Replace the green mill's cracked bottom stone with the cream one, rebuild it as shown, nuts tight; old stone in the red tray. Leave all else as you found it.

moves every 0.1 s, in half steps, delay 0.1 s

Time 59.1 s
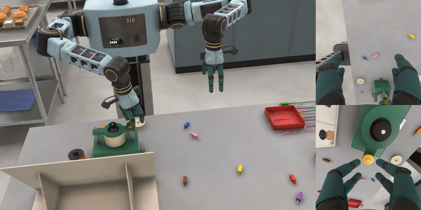C535 R467680488517599505473500596033t518475631i519525631m481524631r481476631e393614526 L542662520500600500508500400111t519566631i519434631m481434631r481566631e577613588

R496498483500648500500
R491498484502648499500
R487498485499648498500
R482498489499646498500
R481502493500644500500
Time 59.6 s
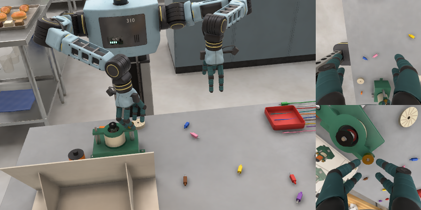C535 R466680484513599489567500575033t518475631i519525631m481524631r481476631e394607528 L542662520500600500508500400111t519566631i519434631m481434631r481566631e577613588

R480510496500640500500
R480518498500626500500
R486516502500586500500
hold
R495502504500514500500
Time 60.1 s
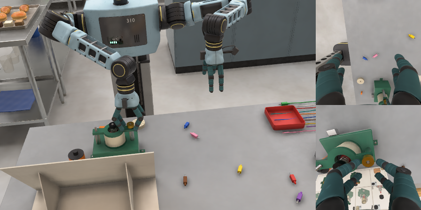C535 R462683482498599483599500487033t518475631i519525631m481524631r481476631e401603529 L542662520500600500508500400111t519566631i519434631m481434631r481566631e577613588

hold
hold
R498500501500496500500t501506500i500495500m500494500r500505500
R498500501500494500500t501511500i500489500m500490500
R498498501499494498500t500505500m500495500r500505500
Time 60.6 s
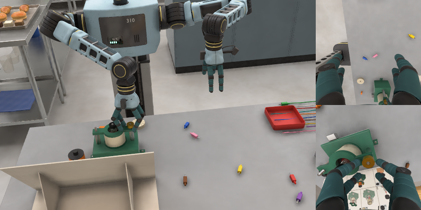C535 R462683482497599483598500482030t518477631i519524631m481523631r481477631e402603529 L542662520500600500508500400111t519566631i519434631m481434631r481566631e577613588

R498498501499494498500t500500499i500501500m500495500r500505500
R498500501500492500500m500496500r500505500
R498500501500490500500t500506499i500493498m500496499r500504499
R501498502500486500500t500512497i500483495m500488495r500512495
R501498502500478500500t500517494i500475491m500481491r500519491
